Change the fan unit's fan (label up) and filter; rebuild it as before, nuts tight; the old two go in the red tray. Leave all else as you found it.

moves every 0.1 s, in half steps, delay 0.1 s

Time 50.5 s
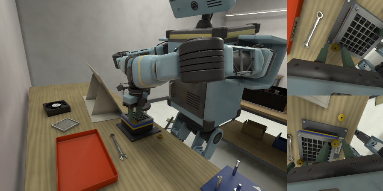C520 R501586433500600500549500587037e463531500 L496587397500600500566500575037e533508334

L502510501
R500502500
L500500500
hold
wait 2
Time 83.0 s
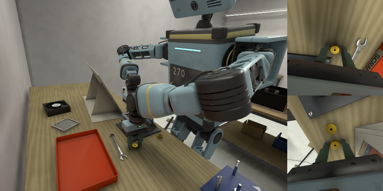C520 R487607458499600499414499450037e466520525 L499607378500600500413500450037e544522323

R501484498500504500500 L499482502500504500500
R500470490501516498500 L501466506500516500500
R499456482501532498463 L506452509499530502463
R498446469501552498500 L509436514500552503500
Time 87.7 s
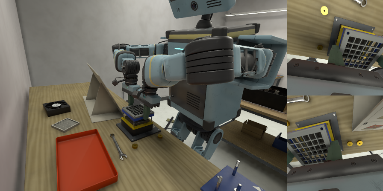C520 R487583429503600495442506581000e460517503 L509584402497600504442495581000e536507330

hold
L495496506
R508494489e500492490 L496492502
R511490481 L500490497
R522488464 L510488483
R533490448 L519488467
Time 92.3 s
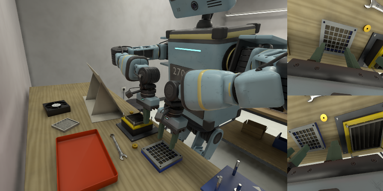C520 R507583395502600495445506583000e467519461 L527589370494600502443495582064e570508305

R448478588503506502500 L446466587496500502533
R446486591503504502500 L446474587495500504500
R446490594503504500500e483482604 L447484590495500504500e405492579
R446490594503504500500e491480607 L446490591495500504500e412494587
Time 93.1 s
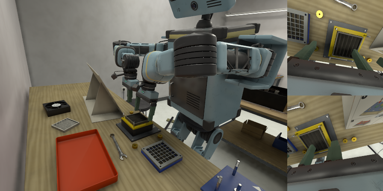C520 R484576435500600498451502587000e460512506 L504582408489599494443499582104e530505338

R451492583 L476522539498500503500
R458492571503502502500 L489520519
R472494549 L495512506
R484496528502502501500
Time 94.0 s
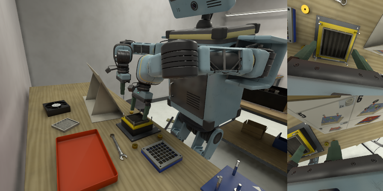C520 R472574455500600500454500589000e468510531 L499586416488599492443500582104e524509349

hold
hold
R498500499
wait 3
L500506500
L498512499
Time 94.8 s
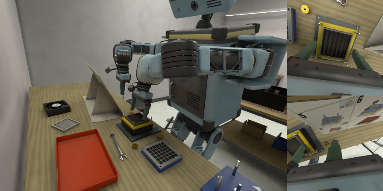C520 R472574455500600500454500589000e468510531 L499586416488599492443500582104e524509349

L498522499
L498528499
L498526499
L499518502
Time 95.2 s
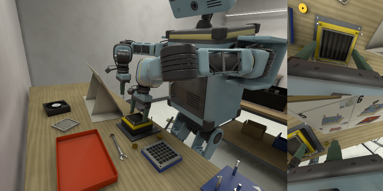C520 R472574455500600500454500589000e468510531 L499592416488599492443500582104e524512349

hold
L500502500
L501500498500500500485
hold
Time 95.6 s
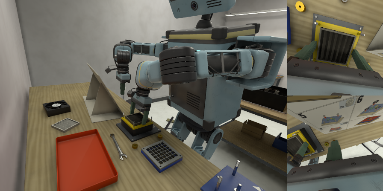C520 R472574455500600500454500589000e468510531 L499593416488599492443500582104e524513350

L500500500
hold
hold
L500500500500500500497
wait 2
L500496500
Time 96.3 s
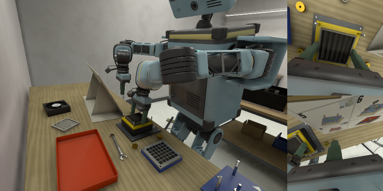C520 R472574455500600500454500589000e468510531 L499593416488599492443500582091e524513350

L500490500
L500478500
L500470500
L498466499
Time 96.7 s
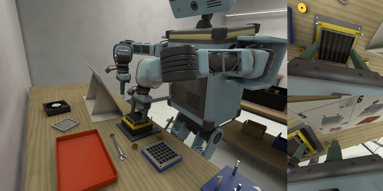C520 R472574455500600500454500589000e468510531 L499589416488599492443500582091e524511349

L500468500
L500476500
L500486500
L500494500
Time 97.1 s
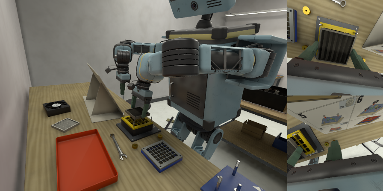C520 R472574455500600500454500589000e468510531 L499584416488599492443500582091e525508348

hold
hold
hold
L495496496
L487492491
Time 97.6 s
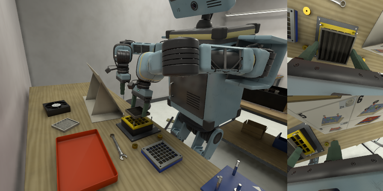C520 R472574455500600500454500589000e468510531 L499583416488599492443500582091e525507348

L472490477501502498500
L457490464
L439492448500502500500
L429496438500504500500
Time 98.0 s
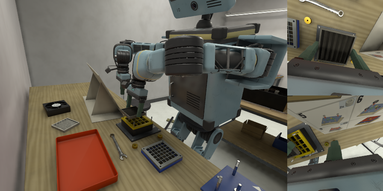C520 R472574455500600500454500589000e468510531 L491581410489599493444500583091e526506345

L422500433500504500500
L422504433499504502500
L424514435499504502500
L426522436500504500500
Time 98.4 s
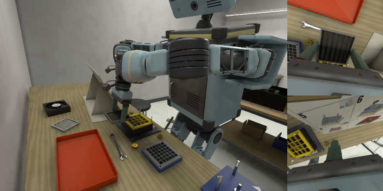C520 R472574455500600500454500589000e468510531 L474582395488599492446500584091e528507342

L426530438500504500500
L426536438
L429540441499504502500
L433540443
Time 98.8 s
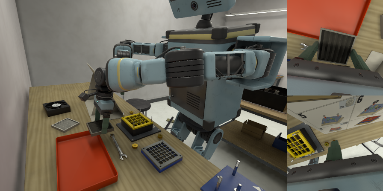C520 R472574455500600500454500589000e468510531 L458589381489599493448500586091e527513344

L444536454500502503500
L458530467500502503500
L474522481
L489514492
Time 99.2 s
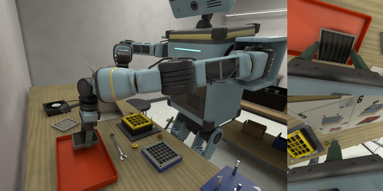C520 R472574455500600500454500589000e468510531 L447596372488599493450500587091e525520351

hold
hold
L500500500
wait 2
L498502499
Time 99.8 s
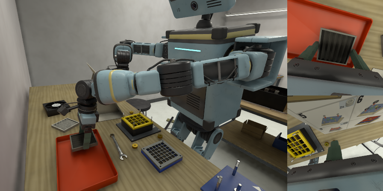C520 R472574455500600500454500589000e468510531 L447598372488599493450500587091e524522352

L496504499500502500500
L496506499
L496508499
L496510499
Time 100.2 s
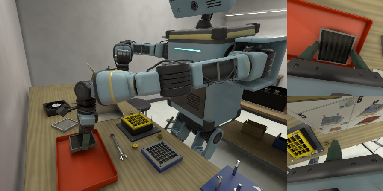C520 R472574455500600500454500589000e468510531 L446599371487599493451500587091e524523353

L497510500
L500510500
L500510500
L498512499
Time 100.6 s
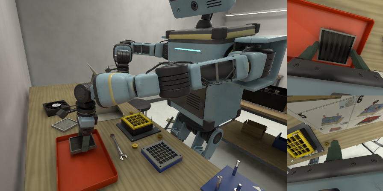C520 R472574455500600500454500589000e468510531 L445601371488599493451500587091e524524355

L500512500
L500512500
L500510500
L500510500
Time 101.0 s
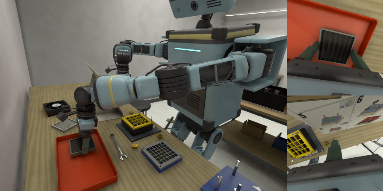C520 R472574455500600500454500589000e468510531 L445604371488599493451500587091e523526356

L500510500
L500512500
L500512500
L500510500
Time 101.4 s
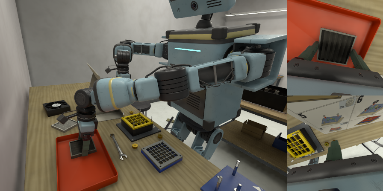C520 R472574455500600500454500589000e468510531 L445606371488599493451500587091e523527357

L500500500
hold
hold
hold
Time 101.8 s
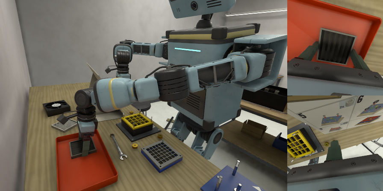C520 R472574455500600500454500589000e468510531 L445606371488599493451500587091e523527358

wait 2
L501500498500500500513
hold
L498500499
hold
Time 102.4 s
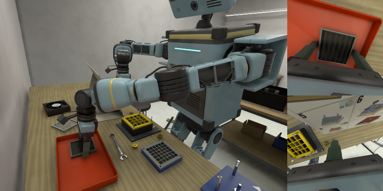C520 R472574455500600500454500589000e468510531 L445606371488599493451500587104e524527357

hold
hold
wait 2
L502500501
hold
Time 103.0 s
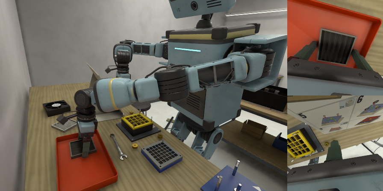C520 R472574455500600500454500589000e468510531 L445606371488599493451500587104e523527358

hold
hold
R505502489 L501492498
R514506478498498499500 L503482500
R523512458497494498500 L508468503
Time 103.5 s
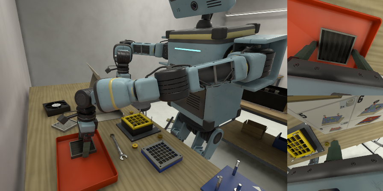C520 R473574454500600500454500589000e468510530 L445606371488599493451500587104e524527357

R535518439497490498500 L516456509501498498460
R544526426497490498500 L537448517502498497460
R545534421495490496500 L558446525504498498460
R537542436494490498500e485524432 L576450531505496496460
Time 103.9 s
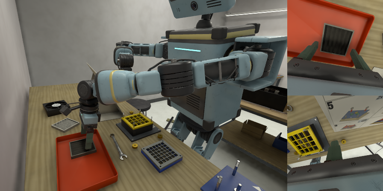C520 R481579440502600497448503585000e462515513 L451595374488599494450499587080e527518345

R527546456494490498500 L589456538505496496460
R515542476497492498500 L594460544505498496460
R506532492498494499500 L594464544505498494460
R501518498 L597472544506496495470
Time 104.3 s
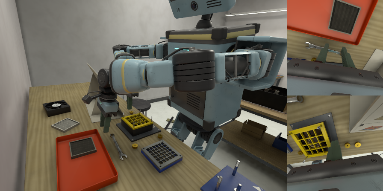C520 R486588431504600495443506582000e461520506 L470585382490599497448497586022e533511334

L599482545506496495500
L600490543506496495500
L600498543505496496500
L595508542505496496500e511500488
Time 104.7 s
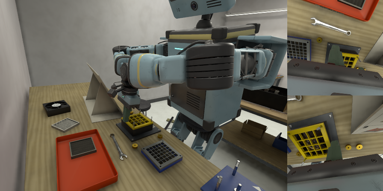C520 R486590431504600495442507581000e461520506 L492582391493600501445495584000e538509327

L588516539506496495500
L566526531
L545538520504498495500
L522536511
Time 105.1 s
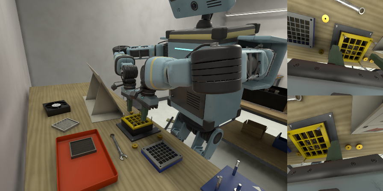C520 R486590431504600495442507581000e461520506 L507585398495600504444494582000e539511327

L508526503
R500500500 L502514501
hold
hold
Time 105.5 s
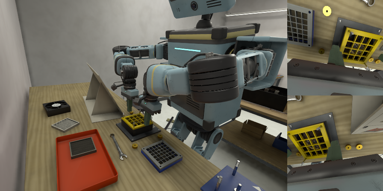C520 R486590431504600495442507581000e461520506 L510591399496600505443494582000e539515327

L500500500
hold
hold
R502500501
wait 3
R501504498 L499504502503500500500
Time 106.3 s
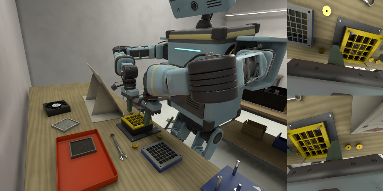C520 R486590431504600495442507581000e461520506 L510591400496600505443494582000e539515327

R502510497498500499500 L498510503
R504518495 L496518505
R503522492 L495522506
R504516491 L494518508
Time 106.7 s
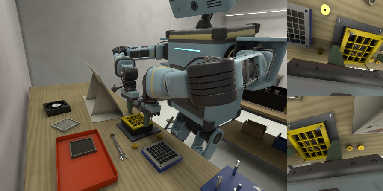C520 R487593430504600494442507581000e461522505 L510594401496600506443493582000e538517328

R504510491 L494510508
R506504492 L494504508
R508502493 L494502508502498501500
R505500494 L495500506
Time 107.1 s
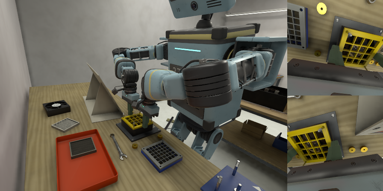C520 R487595429504600494442507581000e461523503 L509595402497600506443493582000e537518329

R506500492 L494500508502500501500
hold
hold
R506496492 L495496506
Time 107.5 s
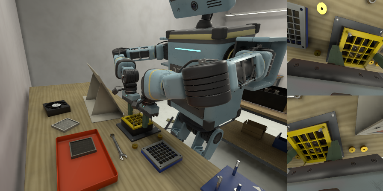C520 R487595429503600495442506581000e461523502 L509595402497600505442494581000e537518330

R506492492 L495492506
R506482492 L494482508
R506474492497500498500 L494472508
R508466493 L495466506
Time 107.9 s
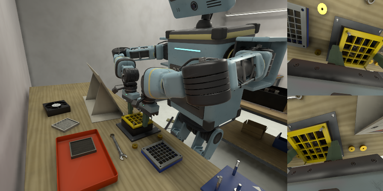C520 R487592429503600495442506581000e461523502 L509593402497600505442494582000e537518330

R506464495 L494462508
R505466494 L494464508
R506470492e497480498 L495470506
R506478492 L495478506
